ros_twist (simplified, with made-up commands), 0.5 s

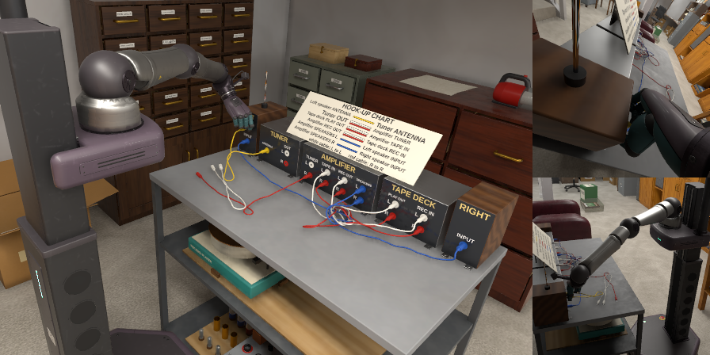R 689 235 96, 21 -2 -98, -12 -99 0, 0, tips 15 35 106, 18 56 109, 6 45 63, -10 43 56, -22 42 51. Base. Camera -348 -902 697, 64 62 -46, 72 -69 6

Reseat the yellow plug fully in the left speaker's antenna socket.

twist: {linear: {x: -0.006, y: 0.001, z: -0.003}, angular: {x: 0.00, y: 0.00, z: 0.00}}
gripper: {position: 0.009}
thumb: {thumb_x: -0.002, thumb_y: -0.025, thumb_z: 0.004}
index: {index_x: -0.006, index_y: 0.030, index_z: 0.007}
middle: {middle_x: 0.000, middle_y: -0.002, middle_z: 0.012}
ring: {ring_x: 0.000, ring_y: -0.006, ring_z: 0.006}
little: {little_x: 0.001, little_y: -0.006, little_z: 0.006}
cmd_vel: {linear: {x: 0.001, y: 0.000}, angular: {z: -0.002}}
